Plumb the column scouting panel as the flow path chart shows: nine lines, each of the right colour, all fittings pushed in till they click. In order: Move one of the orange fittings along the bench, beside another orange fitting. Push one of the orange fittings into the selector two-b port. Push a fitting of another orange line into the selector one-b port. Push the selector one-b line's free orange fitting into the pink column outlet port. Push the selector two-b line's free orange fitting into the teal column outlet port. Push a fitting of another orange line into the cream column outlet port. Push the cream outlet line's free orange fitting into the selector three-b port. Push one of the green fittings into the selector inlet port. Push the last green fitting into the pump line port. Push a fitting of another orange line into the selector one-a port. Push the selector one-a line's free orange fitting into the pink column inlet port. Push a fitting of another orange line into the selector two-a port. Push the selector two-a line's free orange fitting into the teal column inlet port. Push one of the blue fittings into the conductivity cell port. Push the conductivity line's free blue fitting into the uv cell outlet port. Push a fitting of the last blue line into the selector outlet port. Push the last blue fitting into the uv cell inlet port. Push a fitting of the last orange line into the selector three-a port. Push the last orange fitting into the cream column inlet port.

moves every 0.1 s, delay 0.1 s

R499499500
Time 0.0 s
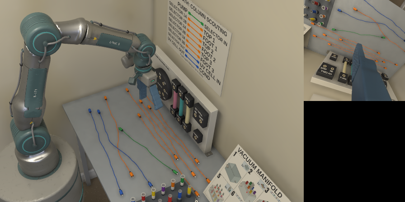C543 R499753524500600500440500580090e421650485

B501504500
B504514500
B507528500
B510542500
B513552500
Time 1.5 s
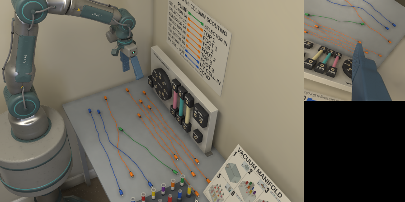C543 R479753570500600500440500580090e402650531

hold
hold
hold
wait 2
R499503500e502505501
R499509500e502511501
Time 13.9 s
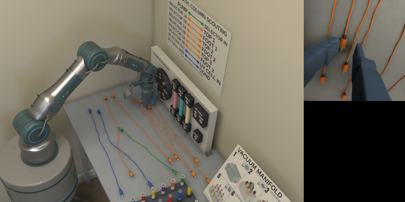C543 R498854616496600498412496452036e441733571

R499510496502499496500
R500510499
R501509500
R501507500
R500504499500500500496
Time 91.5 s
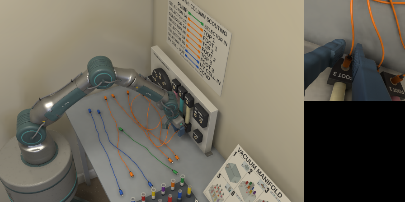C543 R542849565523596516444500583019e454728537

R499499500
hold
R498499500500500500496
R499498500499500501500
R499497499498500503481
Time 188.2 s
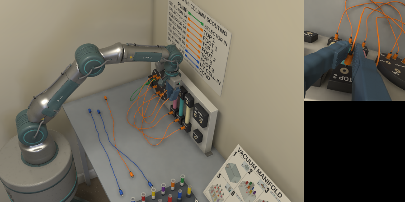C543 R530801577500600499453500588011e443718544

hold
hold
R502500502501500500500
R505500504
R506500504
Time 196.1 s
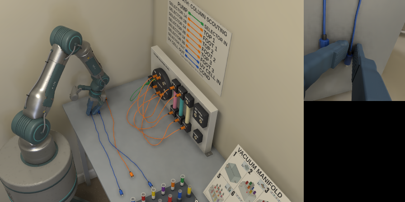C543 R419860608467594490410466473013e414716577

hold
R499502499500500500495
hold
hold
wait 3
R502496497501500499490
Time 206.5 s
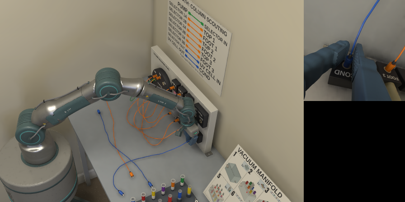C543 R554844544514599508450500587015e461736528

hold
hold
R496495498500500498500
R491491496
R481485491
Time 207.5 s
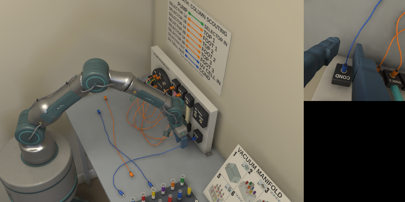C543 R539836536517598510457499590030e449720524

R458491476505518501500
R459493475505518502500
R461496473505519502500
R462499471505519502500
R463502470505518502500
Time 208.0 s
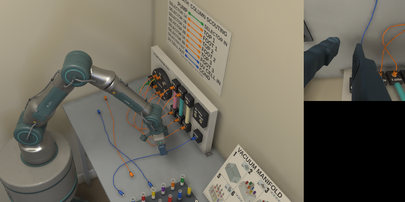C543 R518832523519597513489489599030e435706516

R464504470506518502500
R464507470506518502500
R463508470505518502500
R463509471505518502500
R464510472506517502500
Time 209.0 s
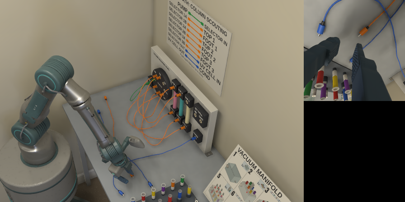C543 R478843490525595521556469577030e420700495

R474518481505515503500
R482516488503510502500
R490513494
R496508498500501500500
hold
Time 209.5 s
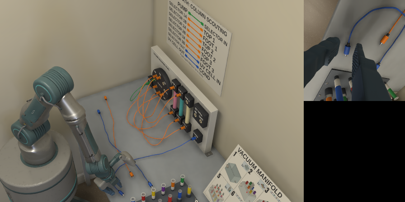C543 R469851483526594523570465563030e422703488

hold
hold
R501504502500500500491
R503510504500499500500
R504512504
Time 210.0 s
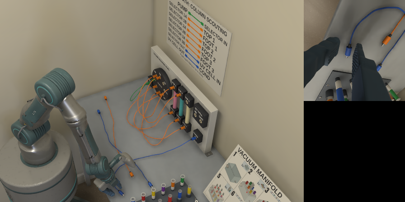C543 R469853483526594523570465563030e423704487

R503511504
R501510503
R501510502499500500493
R500507501
R499504500
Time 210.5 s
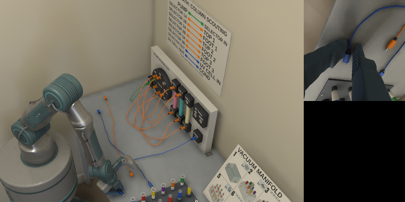C543 R471860485525594523569466564014e430709485

hold
R499502500500500500495
hold
hold
hold
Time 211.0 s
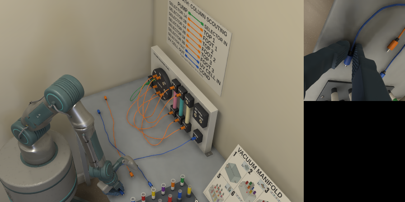C543 R471860485525594523569466563011e430710485

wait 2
R500495501500500500494
R503488503499499500494
R510478507498496499494
R516471512496492499500
R523469516495488500500
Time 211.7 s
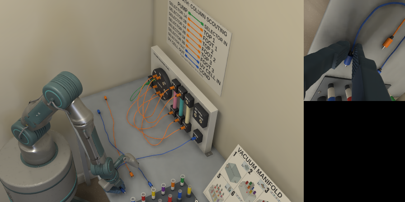C543 R474854487525594522567467567011e426705491

R528469519494485500500
R530470520493483500500
R531470521493482500500
R532471521494482500500
R532473521494482500500
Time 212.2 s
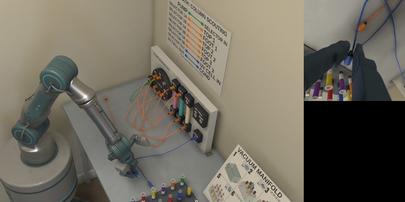C543 R488840496519597517547476585011e424701502

R532474522494482500500
R532474523495482500500
R532474523495482501500
R532474522495482501500
R533475523495482501500
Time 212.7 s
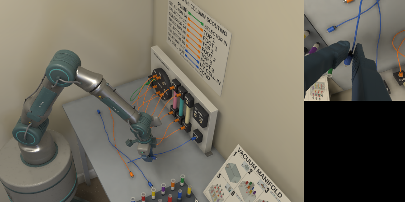C543 R508825509512599511512488599011e428702512

R534476523495482502500
R534477523495482502500
R534478523496482502500
R535479524496482502500
R536481524497482502500
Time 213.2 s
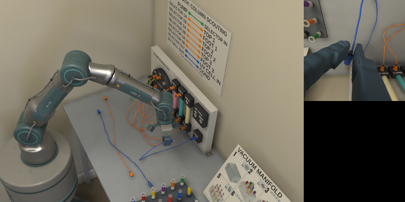C543 R527813521505600505479497598011e439710519

R536484524497482502500
R536487523497484502500
R532491521498489501500
R527495517499495500500
R520497512
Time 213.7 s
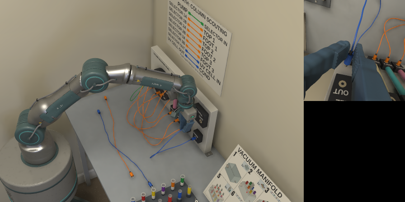C543 R546807533500600500454500589011e454725525

R513498508
R505499504500500500500
hold
hold
hold
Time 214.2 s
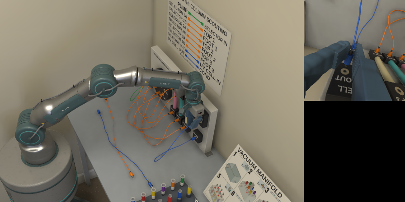C543 R552806536500600500453500588011e458730526

hold
R502498502
R504498504501500500500
R504499504
R502498502
R501498502
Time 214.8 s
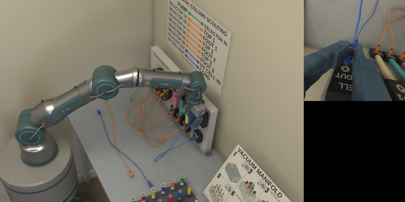C543 R554806537500600500453499588011e459733527

R501498502
R501499502
R501499502
R502498502500500499500
R503498502
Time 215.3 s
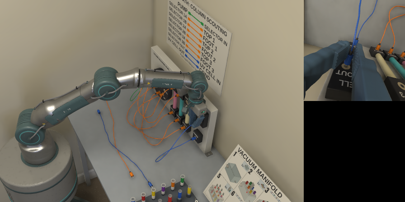C543 R555806538500600500453499588011e461735527

R504498502
R504498503
R505498503
R506498504
R507499504
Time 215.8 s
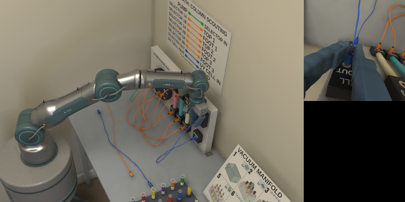C543 R556806538499600500453499588011e462738528

R506499504
hold
hold
R502499502
R500499501
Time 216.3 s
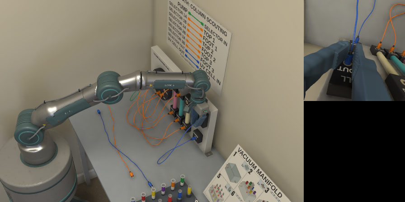C543 R557806538499600500453499588011e464740528

hold
hold
R498498500500500500500
hold
hold
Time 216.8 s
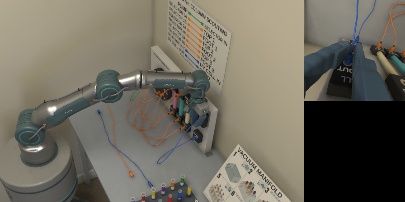C543 R557806538499600500453500589011e463739528

hold
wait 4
R498498500500500500510
R498498500500500500508
hold
hold
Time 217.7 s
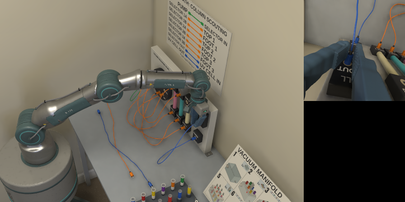C543 R557806538499600500453499588017e463738528

hold
R495496499500500499500
R490492497
R480486494
R470482492500499500511
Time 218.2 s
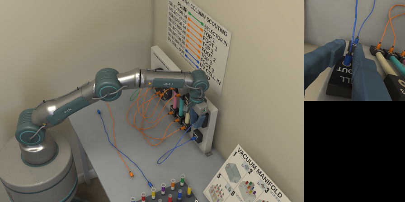C543 R554804538500600500453500588019e459732527

R459483499500495500500
R450489510500491502500
R446496519499487503500
R446502523499484504500
R447505525499483505500
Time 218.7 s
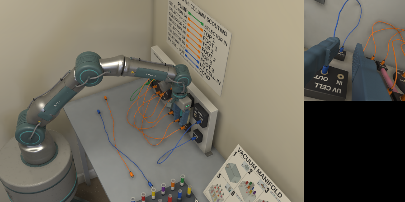C543 R534800540498600500443499582030e443714527

R448508525499484505500
R449512526499484505500
R450515527500483505500
R451518527501483505500
R453520527501484505500
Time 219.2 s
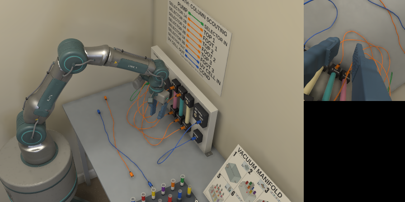C543 R507806554491600496421495561030e428704533

R454522527501484505500
R455524528501484505500
R456525528501484505500
R457525528501484505500
R457526529502484505500
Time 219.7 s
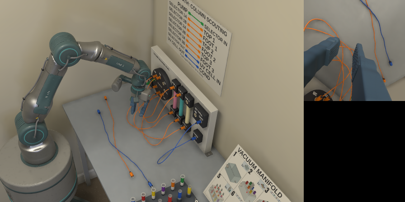C543 R483819569484599494407487534030e422701540

R458526529502484505500
R458525529502484506500
R458525530503484506500
R458524531503484506500
R458523532503484506500
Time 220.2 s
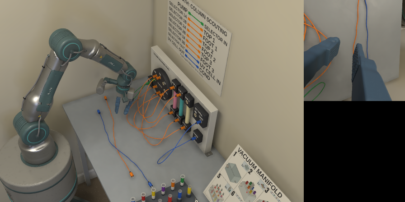C543 R461833585478597491403478504030e420704551

R460522533504484506500
R460521532504485506500
R465520528504486506500
R471519523504487505500
R480517515503490504500
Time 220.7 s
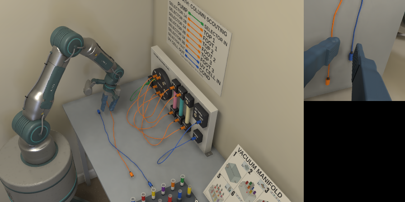C543 R440845602471595488409469475030e418710566

R488514507502495502500
R495509502
hold
hold
hold
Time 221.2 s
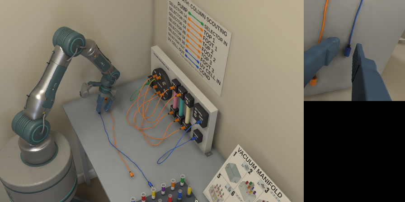C543 R434852606469594487413466465030e419715571

hold
R500499499
R501499498
hold
hold
R500499499
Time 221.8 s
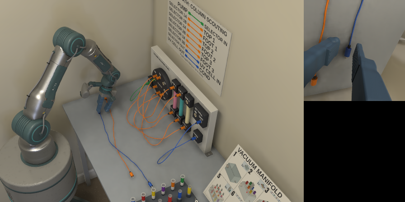C543 R434852606469594488412466465030e419714571

hold
R499500499500500500491
R497505499
R496510499500501500500
R495512499500502500500
R495511499
R497511499
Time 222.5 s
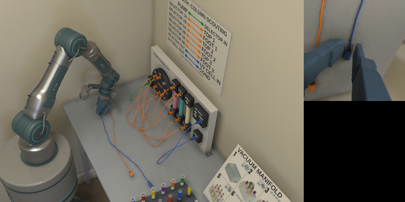C543 R432857606468594488412466467021e420717574

R498509498501500500493
R499507498
R499504499
hold
R499502499500500500495
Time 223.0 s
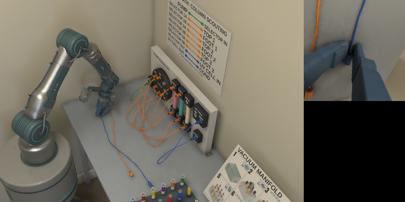C543 R432860606468594488412466467014e421719575

hold
hold
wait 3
R500496499500500500494
R503488497500501500494
R509478494500504499494
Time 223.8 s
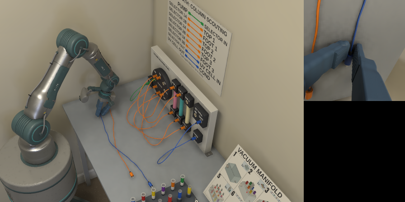C543 R432859606468594488412466467011e421718574

R516473489499508497500
R523473486497512495500
R527475486496515494500
R529477486496517494500
R529479485496517494500
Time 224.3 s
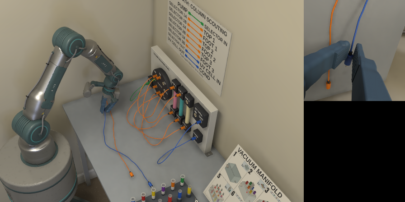C543 R443847600473596490405472487011e420710563

R530479486497517494500
R530478487497517494500
R530477489497518494500
R530477491498518494500
R529476493498517494500
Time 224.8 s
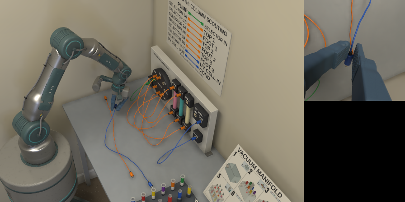C543 R458837594479598493403481517011e420706556

R529475495498517494500
R529474500498518495500
R529474504499518495500
R529478508499518495500
R530481511499518494500
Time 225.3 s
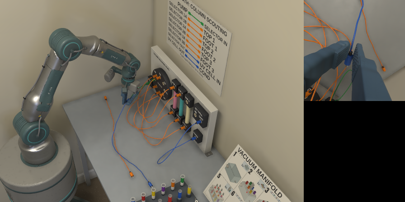C543 R474823593487599495413491549011e420704551

R532488514500517495500
R534494516501517495500
R534501516501518495500
R534504516501518495500
R533509515501517495500
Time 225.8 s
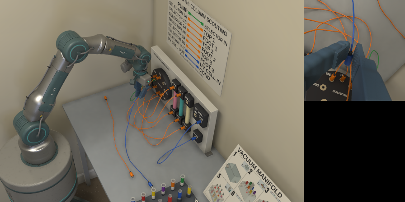C543 R493819601495600498436498577011e429711555

R532512515501515495500
R529512515501511496500
R526510514501506498500
R520506510
R513502506
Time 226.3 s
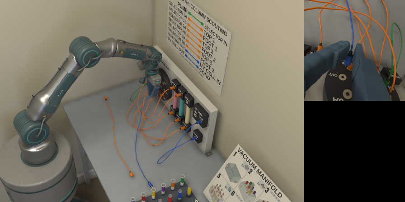C543 R508824608499600499453500588011e437721560

R505499503
R501499501500500499500
hold
hold
R498498499
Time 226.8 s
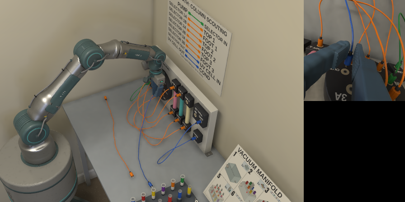C543 R512825610500600500453500588011e440724562

hold
R500498500
R503498502
R504498503
R504498503501500500500
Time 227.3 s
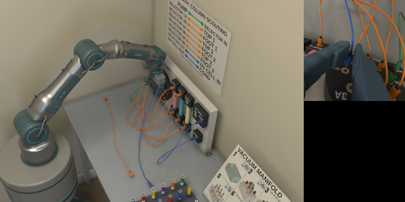C543 R513825611500600500453500588011e440725562

R503499502
R502499501
R502499501
R502498501
R502499501
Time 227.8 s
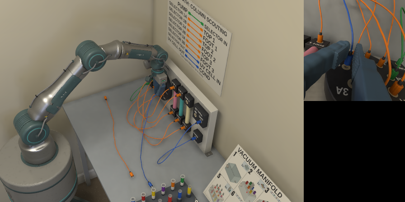C543 R515825612500600500453500588011e441726563

R503499501
R504499502
R505499502
R505499503
R506499503
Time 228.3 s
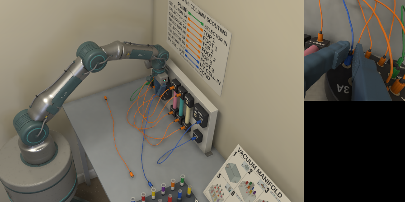C543 R516825613499600500453500588011e442728563

R507499504
R508499504
R506499503
R506499503
R504499502
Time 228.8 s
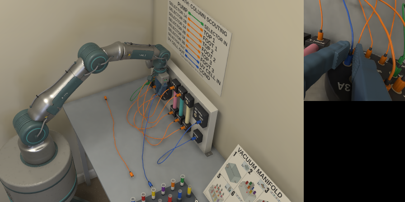C543 R517825613499600500454500589011e444730564

R502499501
R501499500
hold
hold
R499498499500500500500
hold
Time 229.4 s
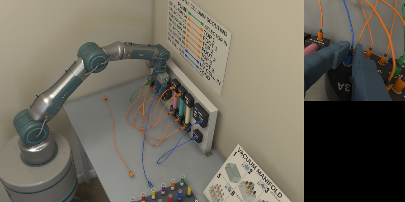C543 R517825613499600500453500588011e443729564

hold
hold
R499498499500500500510
R499498499500500500508
hold
hold
